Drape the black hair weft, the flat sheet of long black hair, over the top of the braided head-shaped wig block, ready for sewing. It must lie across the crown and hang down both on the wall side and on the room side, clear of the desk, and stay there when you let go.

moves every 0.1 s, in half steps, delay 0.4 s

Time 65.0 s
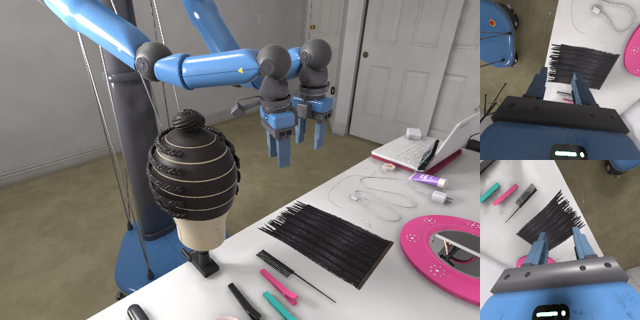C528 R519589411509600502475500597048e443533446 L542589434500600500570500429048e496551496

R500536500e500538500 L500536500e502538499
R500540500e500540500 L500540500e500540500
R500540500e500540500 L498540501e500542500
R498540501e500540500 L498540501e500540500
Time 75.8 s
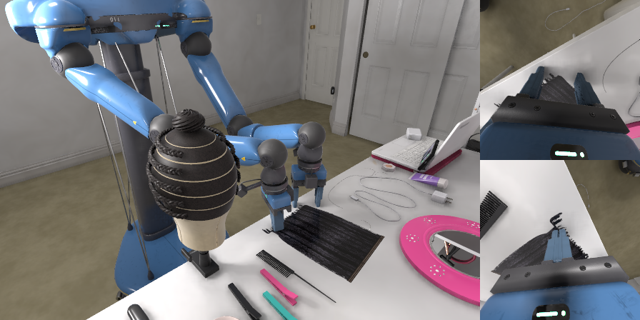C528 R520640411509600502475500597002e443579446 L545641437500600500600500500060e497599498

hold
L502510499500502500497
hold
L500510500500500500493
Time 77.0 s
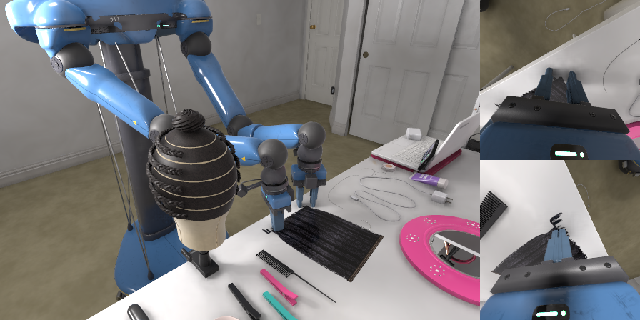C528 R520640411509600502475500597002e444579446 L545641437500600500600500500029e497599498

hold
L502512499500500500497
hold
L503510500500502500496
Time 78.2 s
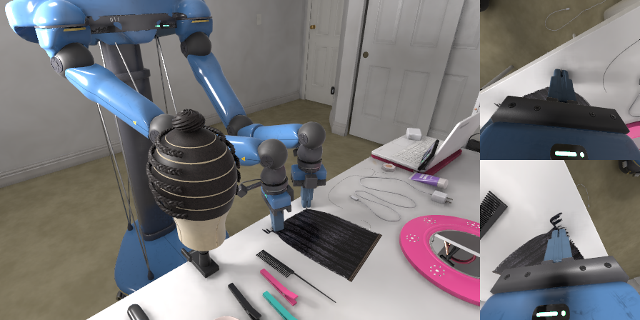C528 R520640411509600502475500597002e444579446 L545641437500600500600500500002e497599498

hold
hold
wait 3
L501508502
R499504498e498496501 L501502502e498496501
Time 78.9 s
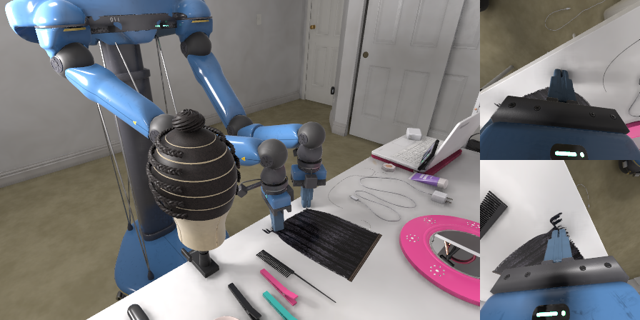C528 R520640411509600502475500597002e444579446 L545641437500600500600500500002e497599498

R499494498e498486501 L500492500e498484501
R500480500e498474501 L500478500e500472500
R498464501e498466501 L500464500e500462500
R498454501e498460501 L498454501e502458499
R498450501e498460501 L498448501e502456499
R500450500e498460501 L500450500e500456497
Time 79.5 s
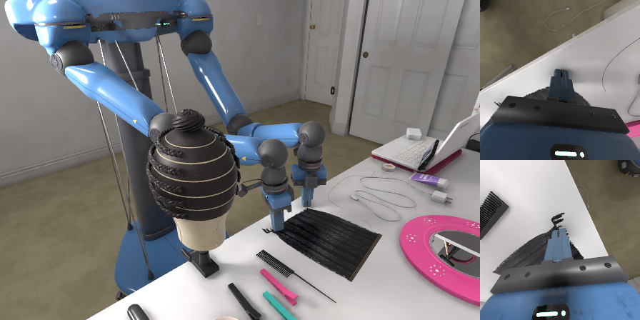C528 R520639411508600503475500597001e443577446 L545639437500600500600500500002e496598499

R500456500e500460500 L500456500e502458499
R500460500e500460500 L500460500e500460500
R500460500e500460500 L500460500e500460500
R498462501e500462500 L500462500e500460500
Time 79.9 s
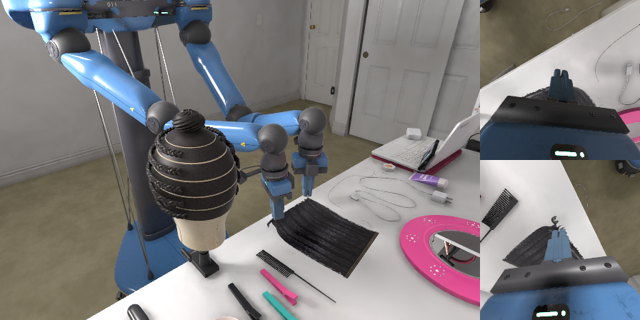C528 R519629411509600502475500597001e443569446 L545629437500600500600500499002e496589499

R498460501500500500490e498462501 L498462501e500460500
R500512500e502492499 L500512500e497498502
Re502528499 Le500530500
hold
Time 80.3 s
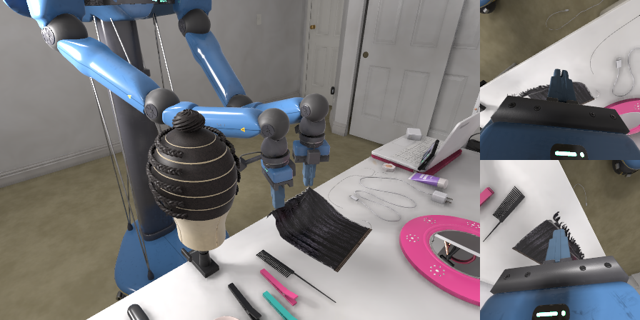C528 R520620411508600502475500597000e443560446 L545620437500600500600500499002e497580498

hold
hold
L497498502
hold
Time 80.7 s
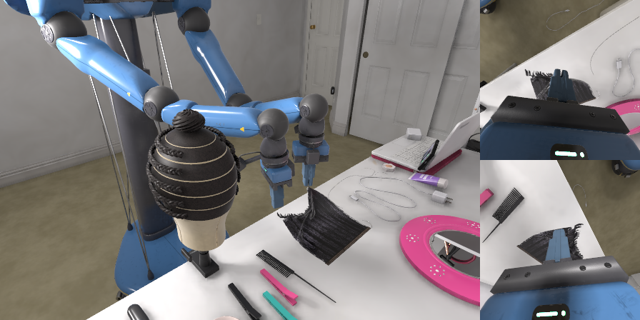C528 R520621411508600503475500597000e443560446 L545621437500600500600500499002e497580499

hold
hold
hold
hold
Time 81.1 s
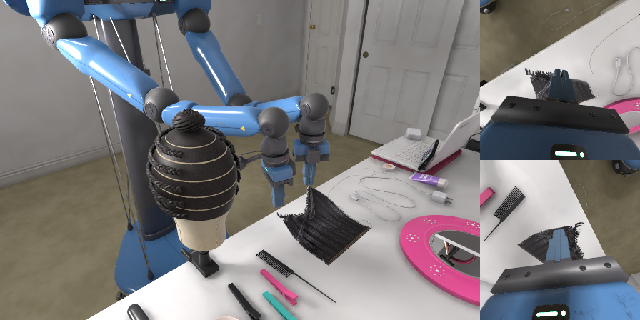C528 R519620411509600502475500597000e443559446 L545620437500600500600500499002e497580498

hold
R506512508499512496520
R512524516500524493540 L500500500
R514530522500530490540
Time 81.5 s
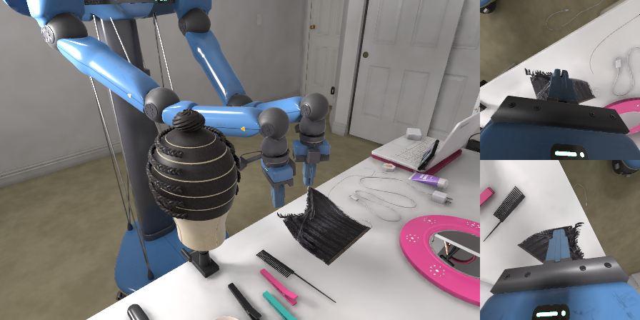C528 R520620411508600502475500597000e443559446 L545620437500600500600500499002e497580498

R517530522500532487540
R515534524500534487540
R518534524499534488540
R523534528499534488540
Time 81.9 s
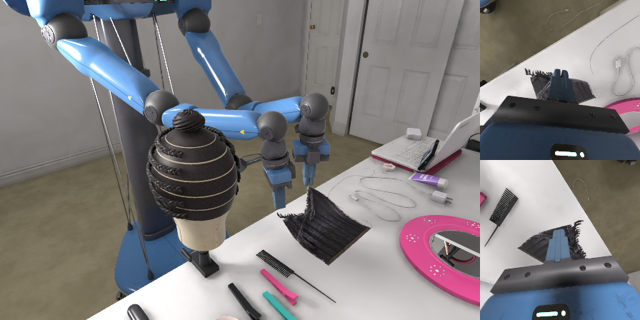C528 R522625414513599501490501599006e442564448 L545620437500600500600500499002e497580498

R527532530500532490529
R522534523500522493500
R512534513499512496500
R505522506
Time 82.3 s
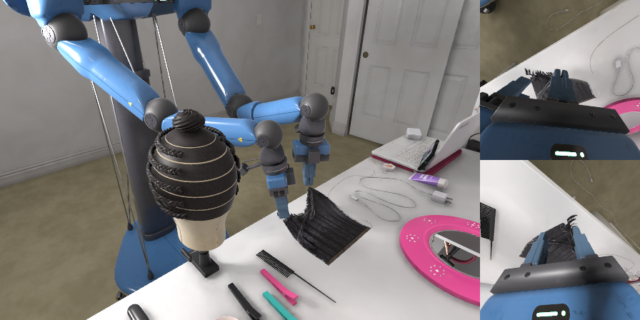C528 R525632418521598497512501599056e440568452 L545620437500600500600500499002e497580498

hold
hold
hold
hold
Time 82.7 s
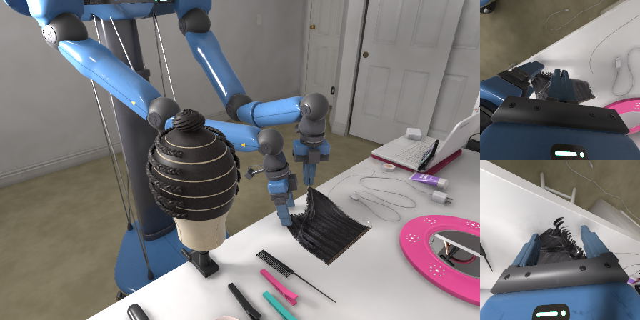C528 R529639423524597493527500596078e441569455 L545620437500600500600500499002e497580498

R500506500
R503514500
R503512500
hold
hold
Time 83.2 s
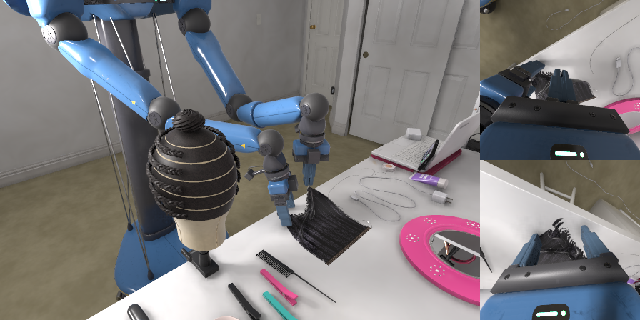C528 R529639423525597493527500596078e441568455 L545620437500600500600500499002e497580498

R500512500500502500493
hold
R500510500
hold
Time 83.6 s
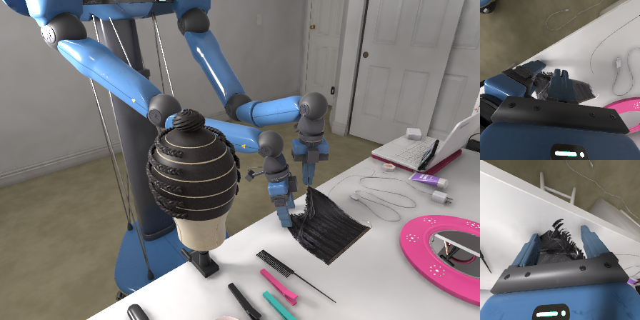C528 R529640423525597493527500596078e442567455 L545620437500600500600500499002e497580498

hold
R501508502500500500493
hold
R501508502500500500494
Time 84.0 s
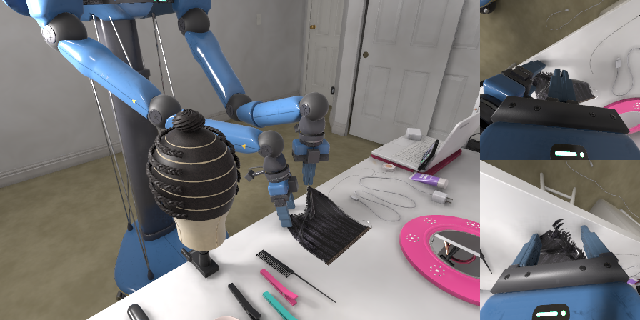C528 R529640422525597493528500596072e442567455 L545620437500600500600500499002e497580498

hold
R500510500
R500510500500500500493
hold
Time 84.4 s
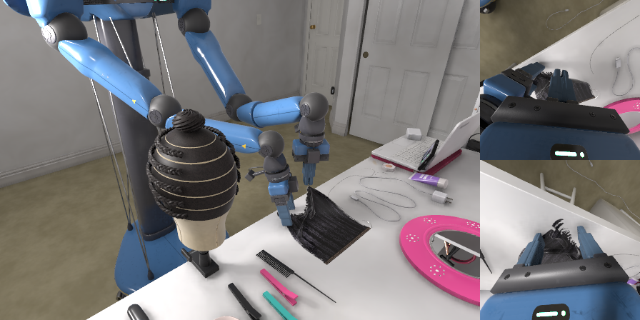C528 R529640423524597493528500596060e442567455 L545620437500600500600500499002e497580498

R499508498500500500493
hold
R499508498500500500493
R500510500
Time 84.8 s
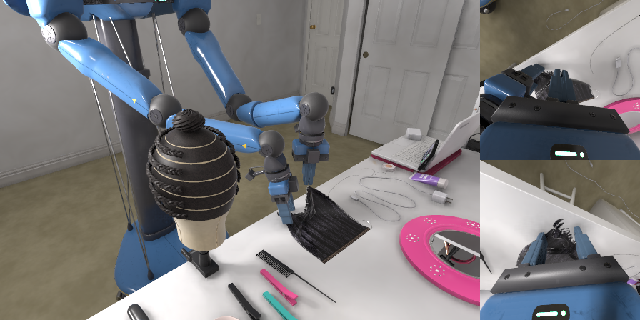C528 R530640423524597493528500596054e442567455 L545620437500600500600500499002e497580498

R500510500499500498493
hold
R499510498500500500494
hold
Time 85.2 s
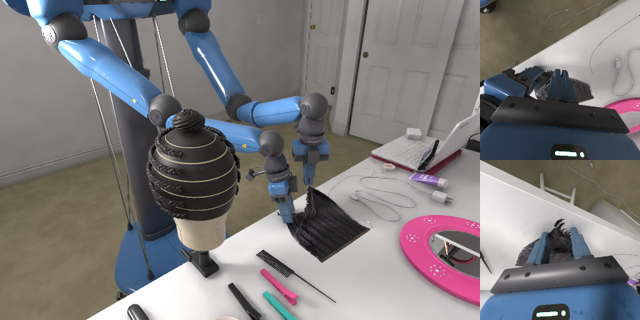C528 R530640423524597493528500596041e442567455 L545620437500600500600500499002e497580498

R499510498500500500493
hold
R500510500500500500493
hold
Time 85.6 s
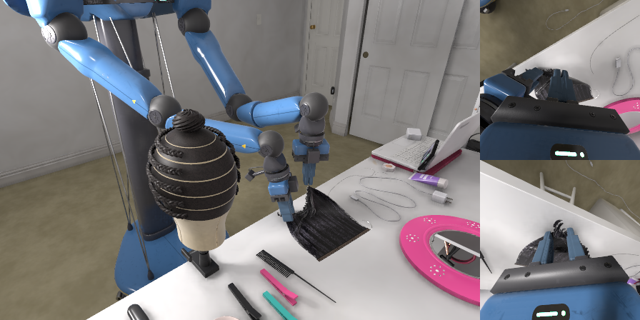C528 R530640423525597493528500596028e442567455 L545620437500600500600500499002e497580498

R500510500500498500497
hold
R499510498500500500495
hold
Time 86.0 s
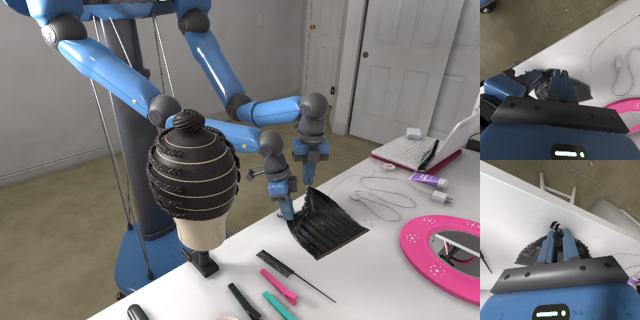C528 R530640423525597493528500596016e442567455 L545620437500600500600500499002e497580498

R499508498500500500497
hold
R500510500500500500497
hold
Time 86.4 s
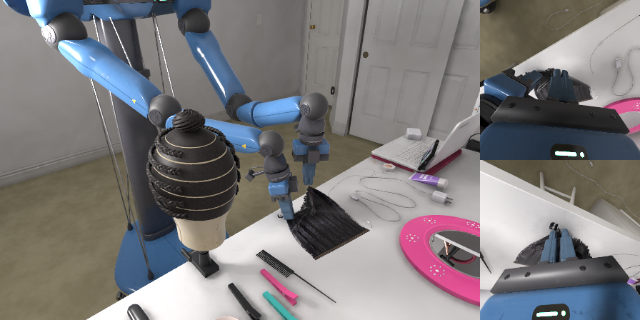C528 R530640423525597493527500596010e442567455 L545620437500600500600500499002e497580498

hold
hold
hold
R498510501500500500504
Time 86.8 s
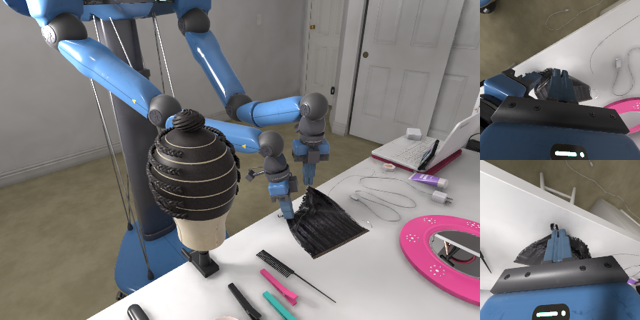C528 R530640423525597493527500596002e442567455 L545620437500600500600500499002e497580498

hold
R498504501 L502494499
R498494501e500486500 L500484500e500486500
R498478501e500468500 L500472500e500470500
R500460500e502458499 L500462500e500460500
R498452501e498460501 L498454501e500458500
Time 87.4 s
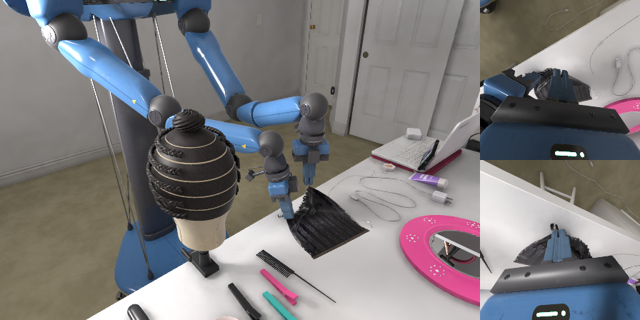C528 R530640423525597493527500596002e442568455 L545620437500600500600500499002e497580498

R498446501e496462501 L498446501e502456499
R500450500e497462500 L500450500e502456499
R500456500e500460500 L500456500e500460500
R500460500e500460500 L500460500e500460500
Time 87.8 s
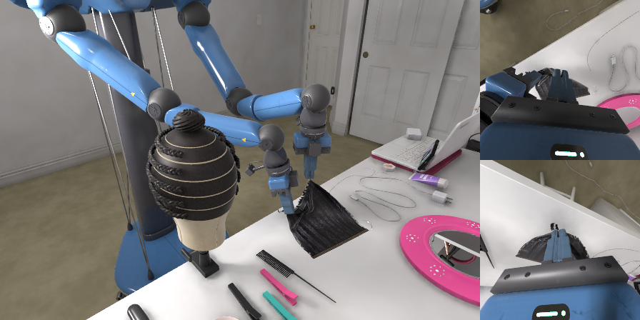C528 R530634423525597493527500596002e442562455 L545613437500600500600500499002e497574498

R500462500e500460500 L500462500e500460500
R500460500e500460500 L498460501e500460500
R500460500e500460500 L498460501e500460500
R498460501e500460500 L500460500e500460500
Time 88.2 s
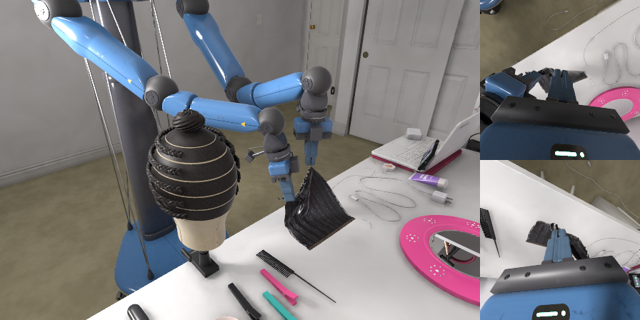C528 R529623423525597493527500596002e441554455 L545602437500600500600500499002e497565498

R498462501e500460500 L500462500e500460500
R500460500e500460500 L500460500e500460500
R500460500e500460500 L498460501e500462500
R500458500e500460500 L500460500e500460500
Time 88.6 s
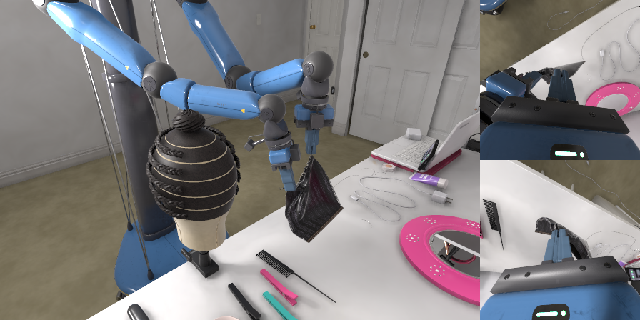C528 R530615423525597493527500596002e442545455 L545594437500600500600500499002e497556498

R500460500e500460500 L500462500e500460500
R500462500e500460500 L500462500e500462500
R498464501e500462500 L498462501e500462500
R498460501e500462500 L498458501e500460500
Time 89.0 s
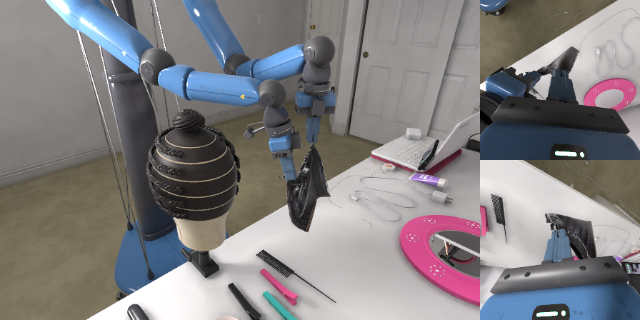C528 R530605423525597493527500596002e441534455 L545584437500600500600500499002e497545498

R500460500e500460500 L500460500e500460500
R500464500e502458499 L500464500e500462500
R500472500e502458499 L500472500e498464501
R500482500e502468499 L500482500e498474501
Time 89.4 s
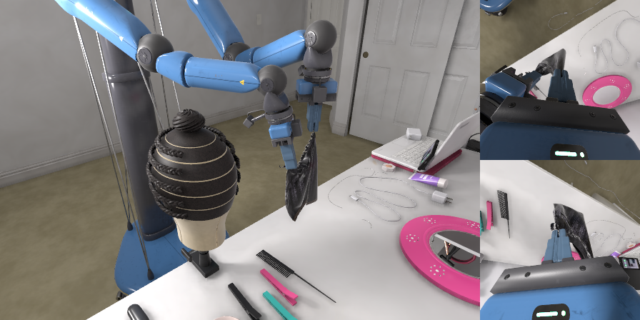C528 R529597423525597493527500596002e442527455 L545577437500600500600500499002e497539498

Re500488500
hold
hold
hold
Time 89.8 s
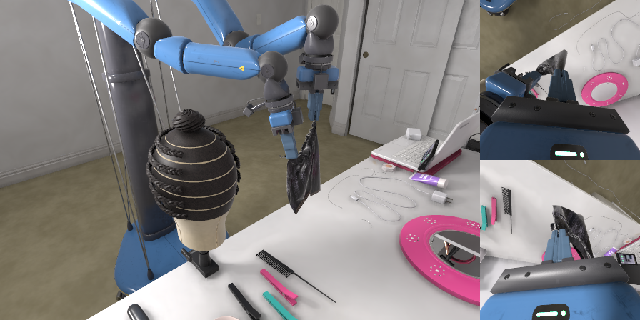C528 R530590423525597493527500596002e442518455 L545569437500600500600500499002e497530498

R498498501 L498498501
hold
hold
hold
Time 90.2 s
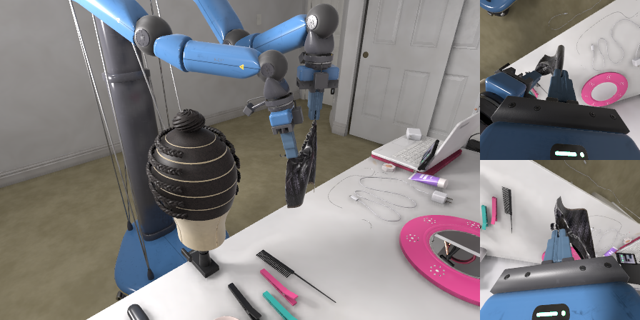C528 R530590423525597493527500596002e442516455 L545569437500600500600500499002e497529498

hold
hold
hold
hold
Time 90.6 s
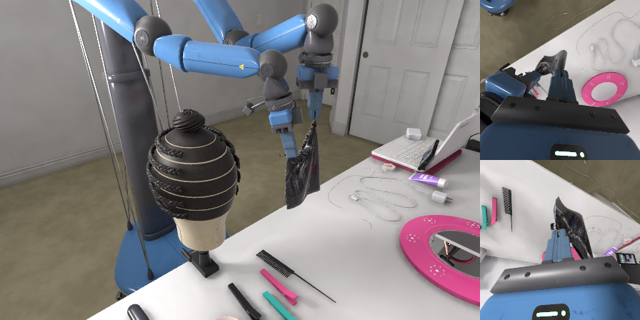C528 R529590423525597493527500596002e442517455 L545569437500600500600500499002e497529498

hold
hold
hold
hold
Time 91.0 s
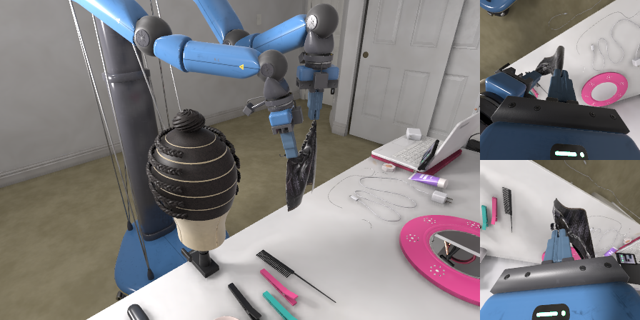C528 R529590423525597493527500596002e442517455 L545569437500600500600500499002e497529498

hold
hold
hold
hold
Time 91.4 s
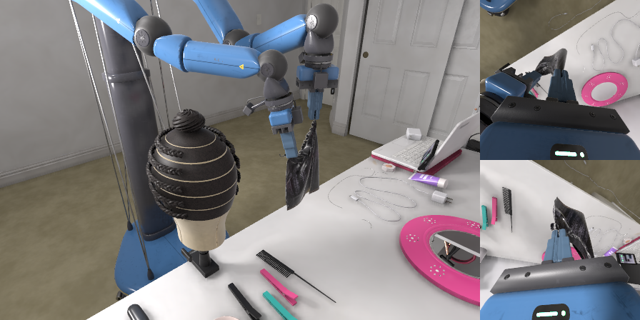C528 R529590423525597493527500596002e442517455 L545569437500600500600500499002e497529498

hold
hold
hold
hold
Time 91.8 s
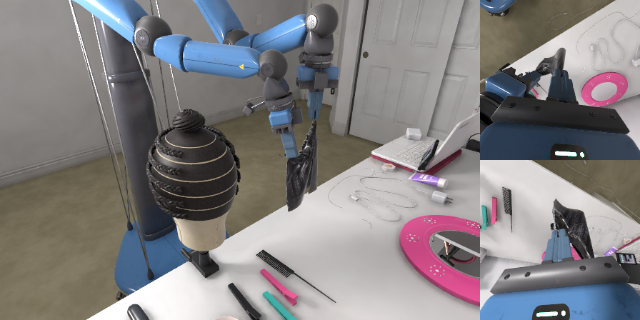C528 R529590423525597493527500596002e442517455 L545569437500600500600500499002e497529498

hold
hold
hold
hold
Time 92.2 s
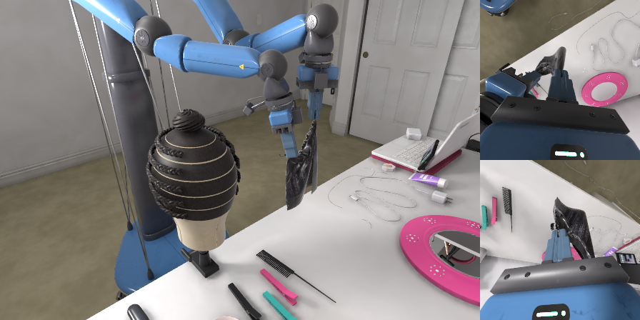C528 R529590423525597493527500596002e442517455 L545569437500600500600500499002e497529498

hold
hold
hold
hold
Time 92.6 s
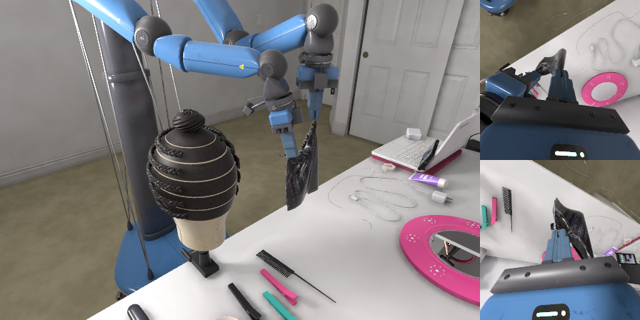C528 R529590423525597493527500596002e442517455 L545569437500600500600500499002e497529498

hold
hold
hold
hold
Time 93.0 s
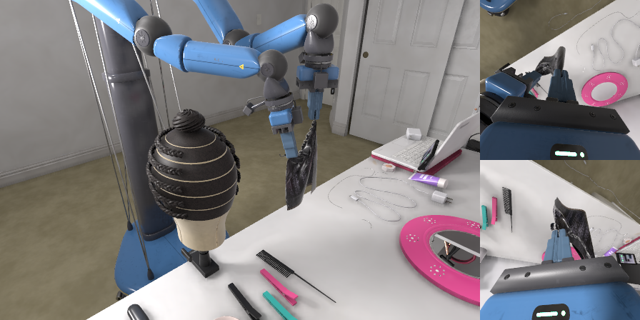C528 R529590423525597493527500596002e442517455 L545569437500600500600500499002e497529498

hold
hold
hold
hold
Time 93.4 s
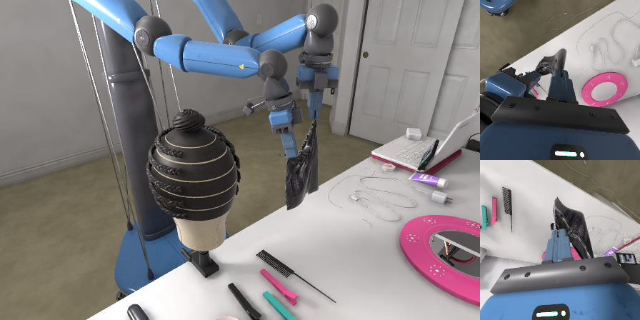C528 R529590423525597493527500596002e442517455 L545569437500600500600500499002e497529498

hold
hold
hold
hold
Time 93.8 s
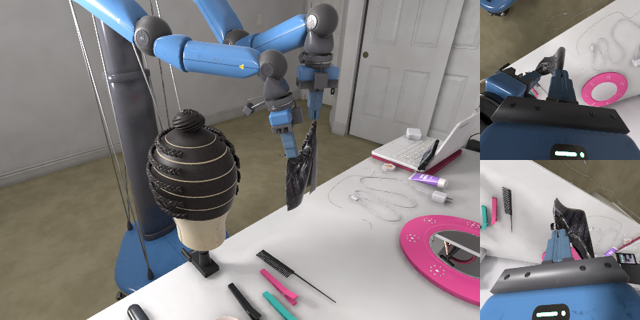C528 R529590423525597493527500596002e442517455 L545569437500600500600500499002e497529498

hold
hold
R502480489497496500500 L507484492499504498500
R502456476494490499500 L514468482496508498500
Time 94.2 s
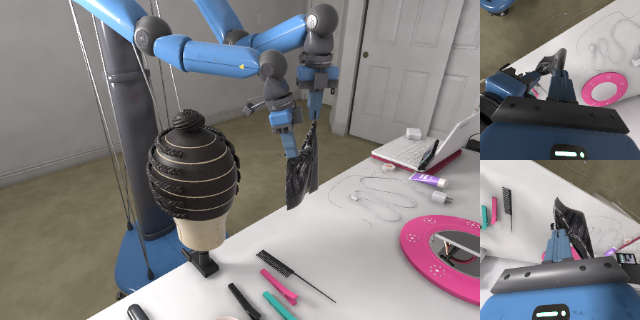C528 R529590423525597493527500596002e442517455 L545569437500600500600500499002e497529498

R501436462491484502500 L519452471493510498500
R501422452490480503500 L524442465492514496500
R503412443488480501500 L525434459491516494500
R499412441488480501500 L521434454491516494500
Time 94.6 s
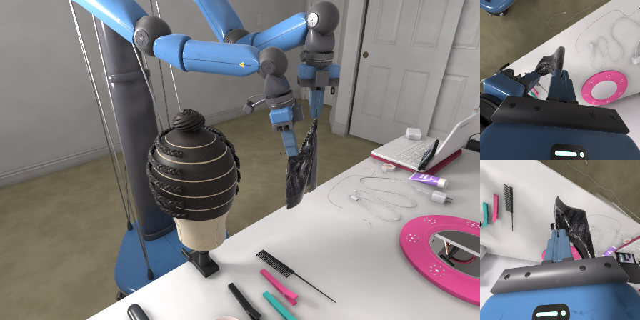C528 R530585420525596492524502597002e441517454 L547566435501600498600499496002e498527497

R492420436488480501500 L509436446490514493500
R484428428488482501500 L497440435490512493500
R473438420488486501500 L484446425490510493500
R468442417490488503500 L475448419490510493500
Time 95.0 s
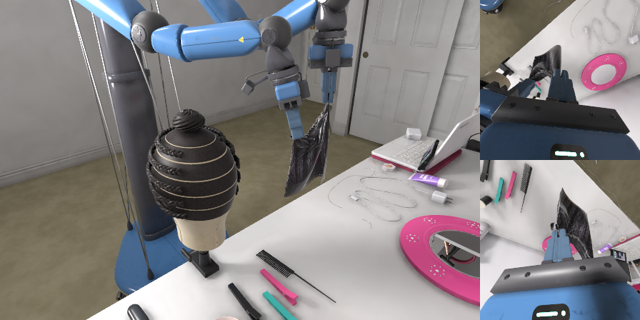C528 R530570410526596488511509599002e442514451 L551554428503600493599496487002e501521493

R467444415491488502500 L471450417490508493500
R465446416490490500500 L469450418491508494500
R459448421490492500500 L463450423491508494500
R452446426490494500500 L455448426488506494500
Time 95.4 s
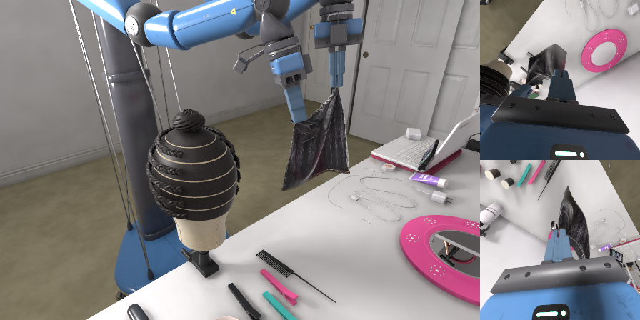C528 R526555394527595483498518598002e442510444 L550542413507599485597489479002e502511485

R445446429492498499500 L446448431487502492500
R436448433493500498500 L438448434488500494500
R432452436493500498500 L432450436486500495500
R431456437493500498500 L430452435486500495500
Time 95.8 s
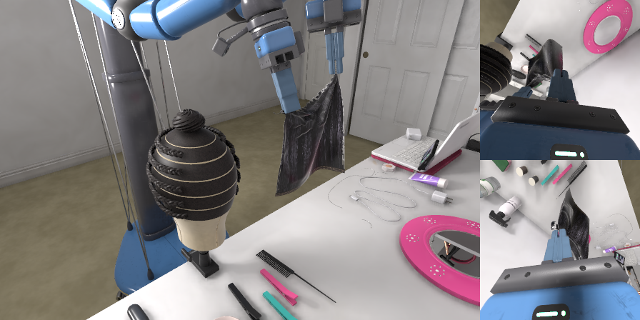C528 R516541373528593478490526596002e438505433 L541530393511596476595482474002e498497474

R426462440493500498500 L423462440488500494500
R418472444493500498500 L417470445489500496500
R411482454493502498500 L411480454489502496500
R406490468492502496500 L408488466489502496500
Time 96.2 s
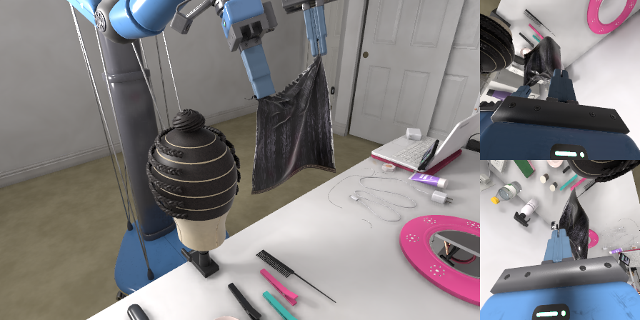C528 R502530359530592473491531595002e431506426 L527519378516593467594476476002e490491468

R411494501492500496500 L411494501489500496500
R421496534492500496500 L419496535492500496500
R433498557492500496500 L431500561495500496500
R446502568492500496500 L442504573496500498500
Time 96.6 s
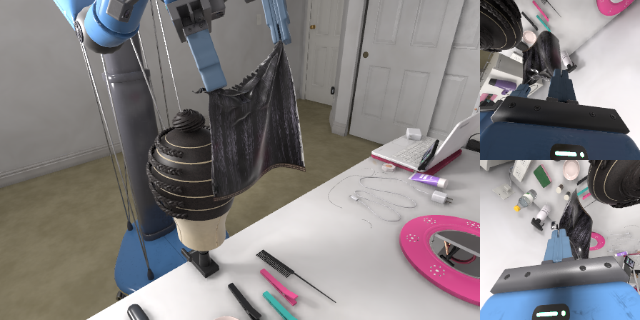C528 R483526348532589468492536593002e420513422 L508514368519590460593470477002e478491464

R454510569495500496500 L446512575496500498500
R457516562495500496500 L449520573496500498500
R457522557496502498500 L448528568496500498500
R461528551496502498500 L449536565
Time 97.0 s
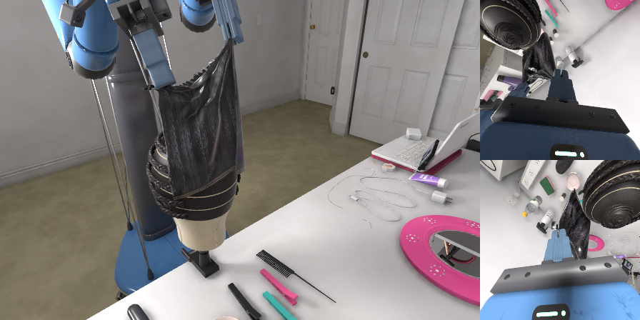C528 R467526358535586462494543590002e411528429 L491514378521587455592466479002e469509470

R467534547499500498500 L454544562499500498500
R471536541 L459550558
R475536533501500502500 L463556550
R480538527502500503500 L469562543503500500500
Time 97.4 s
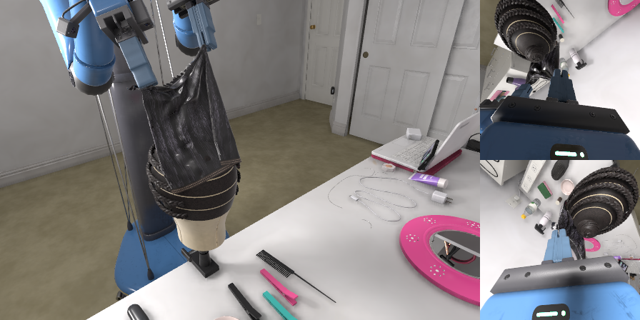C528 R458529369537583459495546589002e405536437 L481518391522585451591464480002e464521478

R486536521 L475566533
R491534514501500502500 L479566526503500500500
R493532510 L486564518
R495528506 L493562510503500500500
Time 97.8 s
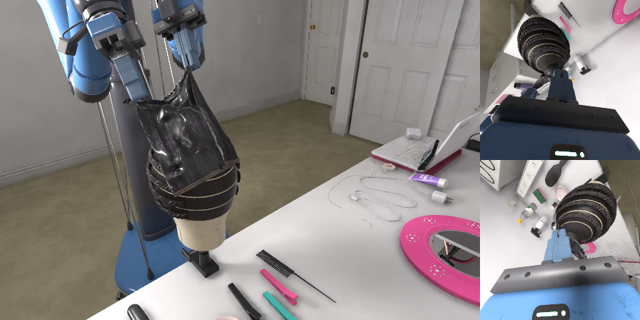C528 R452537378537583459495546589002e398544447 L472530403523584451591464481002e458533490

R495526504 L498558504
R498526501 L500552500
R500524500501500502500 L502546496
R500520500 L504540495
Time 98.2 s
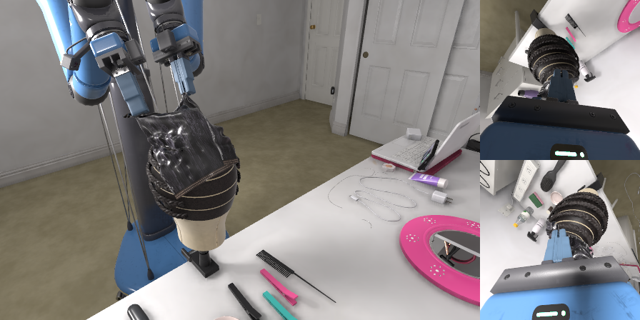C528 R450545381536584460495545589002e394547453 L468544408523585453591464480002e456541500

L503524498
hold
hold
hold
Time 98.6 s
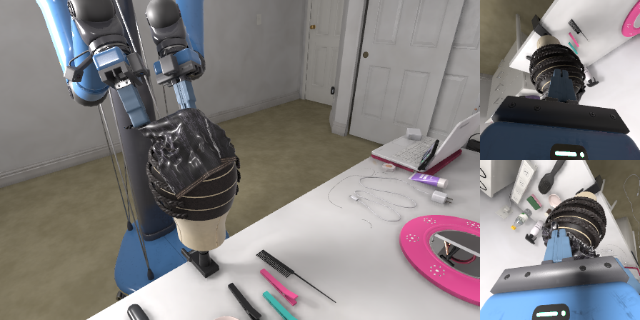C528 R450550381535585460494544589002e391549456 L468556408523586453591465480002e456544505

R500500500
hold
hold
hold
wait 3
